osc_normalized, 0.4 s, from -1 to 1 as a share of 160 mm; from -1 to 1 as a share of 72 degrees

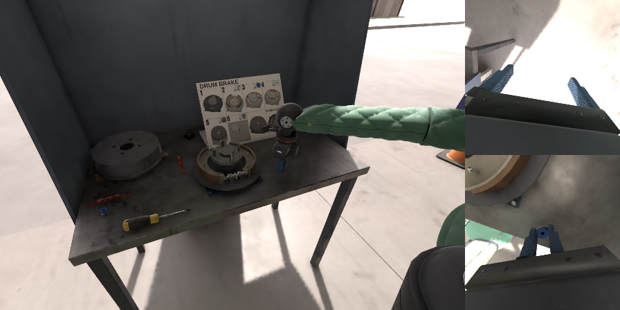R 613 -513 877, 1 0 -100, 51 -86 0, 22. L 540 535 1098, 0 0 -100, 0 100 0, 110. Base. Head -29 36. Camera 134 -42 1404, 71 -39 -59, -48 -88 0

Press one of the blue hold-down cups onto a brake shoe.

[0.332, 0.178, 0.190, -0.002, 0.004, 0.377, 1.00, 0.003, 0.001, -0.002, 0.000, 0.000, 0.000, -1.00, 0.000, 0.000, 0.000, 0.000, 0.000]
